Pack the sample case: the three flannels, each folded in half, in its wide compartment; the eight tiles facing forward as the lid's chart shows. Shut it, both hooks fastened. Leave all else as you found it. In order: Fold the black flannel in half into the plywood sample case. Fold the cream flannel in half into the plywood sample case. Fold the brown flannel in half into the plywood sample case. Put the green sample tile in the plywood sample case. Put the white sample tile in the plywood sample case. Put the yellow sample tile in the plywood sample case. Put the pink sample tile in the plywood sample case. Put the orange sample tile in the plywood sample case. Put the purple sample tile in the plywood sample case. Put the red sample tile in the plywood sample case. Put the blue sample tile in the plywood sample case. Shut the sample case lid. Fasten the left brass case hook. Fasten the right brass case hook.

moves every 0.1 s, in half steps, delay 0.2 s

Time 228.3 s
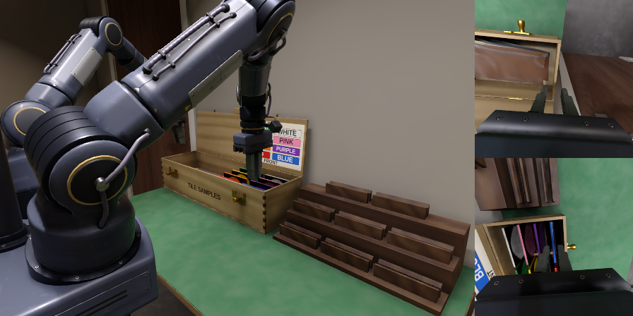C514 R510562445501600500426501433016e509470374 L439555544515598515431500573028e404460471

R484488476504532496507
R483490475504536496500
R483494475506540498509
R482494476506540498500
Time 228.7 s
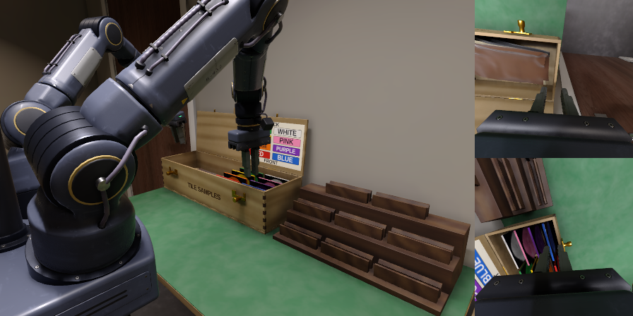C514 R507560442503600503415504447016e506464371 L439555544515598514431500573028e404460471

R484496476506536498500
R486496481504532499500e492488488
R488498484504528502503e496492490
R491500487504526504500
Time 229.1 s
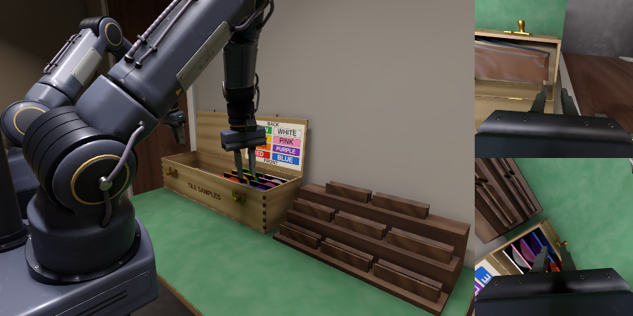C514 R504559438506600506404508472025e502459368 L439555544515598514431500573028e404460471

R491500487504526504500
R488500487505526506500
R487502488507524507500
R489502488508526509500
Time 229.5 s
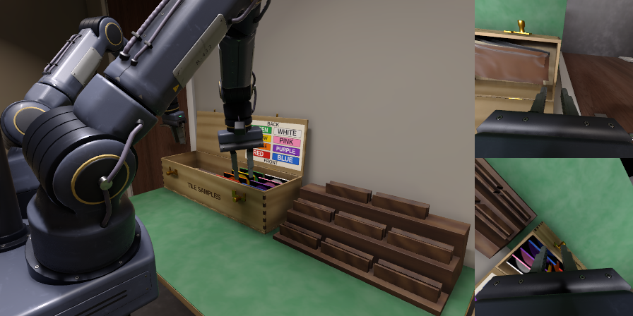C514 R502559435506600507401506492028e501457365 L439555544515598515431500573028e404460472

R489502488508526509503
R488504489511524509500
R488504489512524511504
R489504491511524512500
